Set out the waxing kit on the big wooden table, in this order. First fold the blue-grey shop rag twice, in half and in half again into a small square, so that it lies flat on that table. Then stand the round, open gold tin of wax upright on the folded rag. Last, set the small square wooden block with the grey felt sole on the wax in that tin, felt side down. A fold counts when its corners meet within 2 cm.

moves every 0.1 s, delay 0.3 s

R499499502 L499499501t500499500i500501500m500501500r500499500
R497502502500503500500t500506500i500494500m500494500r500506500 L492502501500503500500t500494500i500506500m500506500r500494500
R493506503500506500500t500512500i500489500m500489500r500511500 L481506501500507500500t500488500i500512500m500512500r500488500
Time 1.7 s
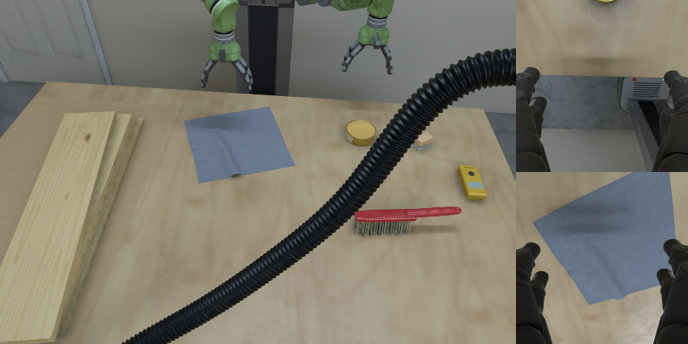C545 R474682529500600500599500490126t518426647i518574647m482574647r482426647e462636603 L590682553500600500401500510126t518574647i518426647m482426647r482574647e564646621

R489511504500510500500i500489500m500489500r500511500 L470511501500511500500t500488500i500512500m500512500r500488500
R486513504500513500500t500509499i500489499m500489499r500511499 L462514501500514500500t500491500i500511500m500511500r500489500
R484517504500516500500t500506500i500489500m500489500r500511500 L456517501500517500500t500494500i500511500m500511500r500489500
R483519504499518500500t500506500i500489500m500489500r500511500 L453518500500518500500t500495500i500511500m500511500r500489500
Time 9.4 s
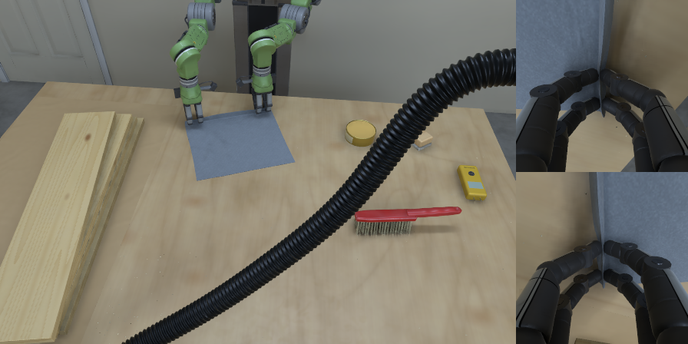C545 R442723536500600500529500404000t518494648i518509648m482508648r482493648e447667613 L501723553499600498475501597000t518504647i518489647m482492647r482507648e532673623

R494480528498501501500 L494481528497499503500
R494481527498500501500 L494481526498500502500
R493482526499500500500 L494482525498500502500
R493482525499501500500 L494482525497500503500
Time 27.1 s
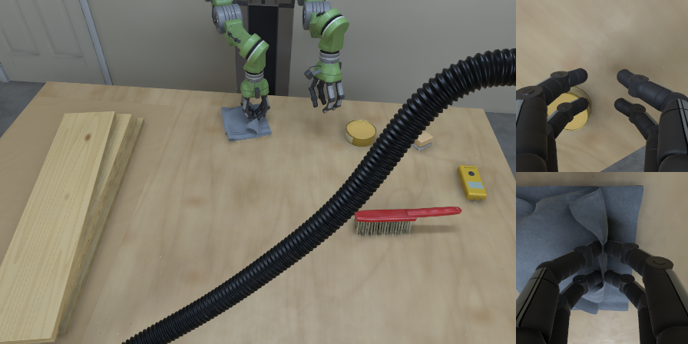C545 R495718539500600500598500522000t518494647i518510647m482509646r482493646e471667612 L553697520501598483445515582031t518523647i518477646m482477646r482523647e550661604

R473465498500502500500
R469468498501503500500
R465472498501503500500
R462475498500503500500
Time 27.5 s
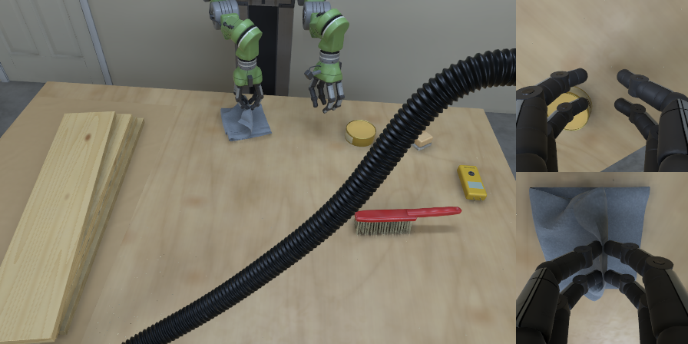C545 R486704537501600499598499520000t518494647i518510647m482509646r482493646e467662611 L553697520501598483445515582031t518523647i518477646m482477646r482523647e550661604

R460479499500504501500
R459483500500504501500
R458491502500504500500
R457499504501505500500
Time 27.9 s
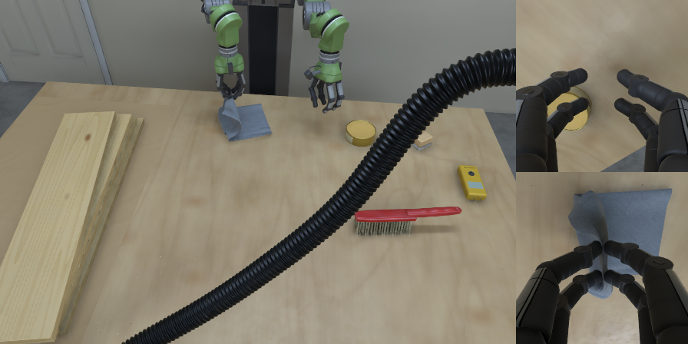C545 R470694536500600499599500515000t518494647i518510647m482509646r482493646e460656610 L553697520501598483445515582031t518523647i518477646m482477646r482523647e550661604

R459509507501506500500
R461517508500507500500
R465524510500507501500
R467527511500507501500
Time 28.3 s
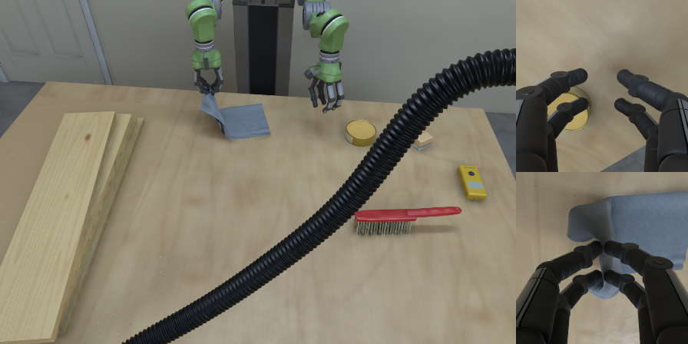C545 R454694537501600500600499509000t518494647i518510647m482509646r482493646e452656611 L553697520501598482445515582031t518523647i518477646m482477646r482523647e550661604

R468529511500507500500
R470530511500507500500
R475531510500505501500
R480532508500504501500
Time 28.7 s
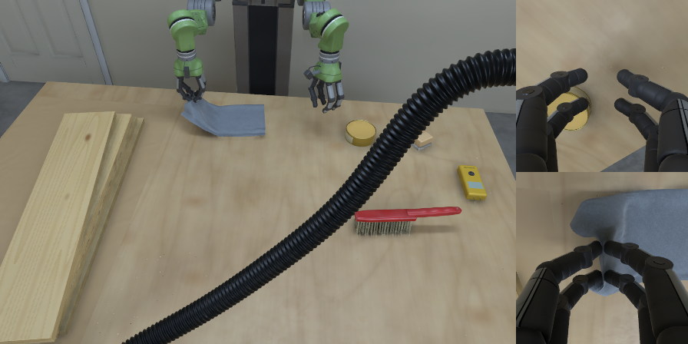C545 R439706541501600500600499498000t518495647i518510647m482509646r482493646e446665615 L553697520501598482445515582031t518523647i518477646m482477646r482523647e550661604

R487528505
R493522504499502500500
R497511502499501500500
R499504502
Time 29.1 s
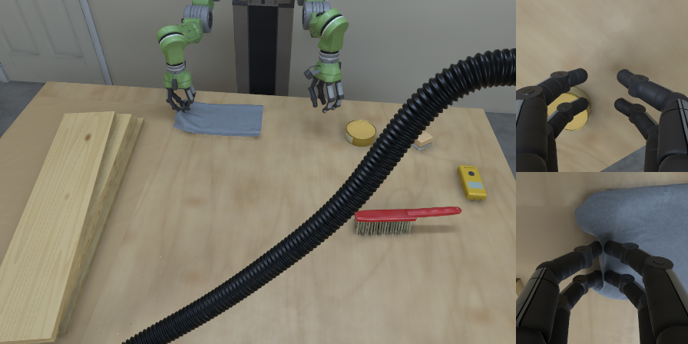C545 R431719544500600501600500492000t518495647i518510647m482509646r482493646e442672619 L553697520501598482445515582031t518523647i518477646m482477646r482523647e550661604

hold
hold
Rt500525484i500464478m500467480r500533479
Rt500516489i500474485m500477487r500523486
Rt500497497i500496496m500497497r500501497
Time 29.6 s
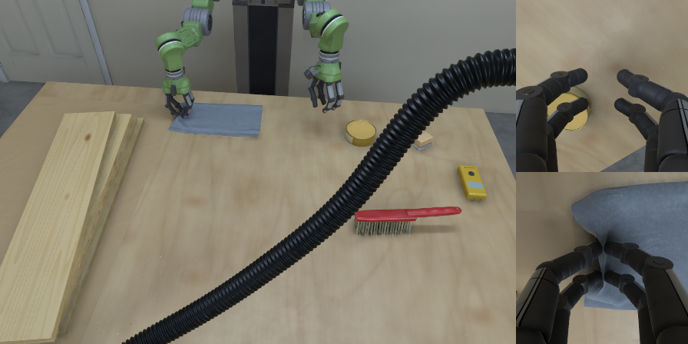C545 R430723544500600500600500491000t518494647i518509647m482509646r482493646e442674620 L553697520501598482445515582031t518523647i518477646m482477646r482523647e550661604

Rt500485500i500512500m500512501r500486501
Rt500483500i500516501m500515501r500483501
Rt500484501i500517502m500516502r500482502
Rt500494500i500508501m500508501r500491500
Ri500502500m500502500r500498500
R500497501 L499500501
